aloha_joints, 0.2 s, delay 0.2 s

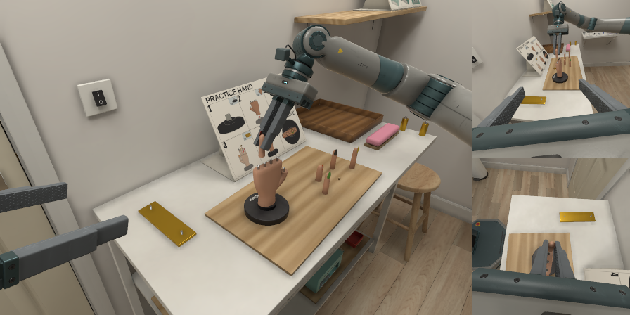R joints 88 49 -66 95 -71 85 -33, 643 -206 233, 9 55 -83, 99 -16 0, 14. L joints 54 42 -12 102 -70 85 -29, 610 211 310, 18 -92 -36, -98 -19 0, 128. Torso joints 580. Base. Camera 257 271 555, 61 -61 -51, -72 -70 -3
[0.942, 0.738, -0.207, 1.775, -1.220, 1.490, -0.511, 1.00, 1.541, 0.858, -1.148, 1.650, -1.236, 1.476, -0.569, 0.11, 0.580, 0.000, 0.000, 0.000]

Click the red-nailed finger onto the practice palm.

[0.942, 0.738, -0.207, 1.775, -1.220, 1.490, -0.511, 1.00, 1.518, 0.843, -1.155, 1.660, -1.253, 1.451, -0.565, 0.00, 0.580, 0.000, 0.000, 0.000]
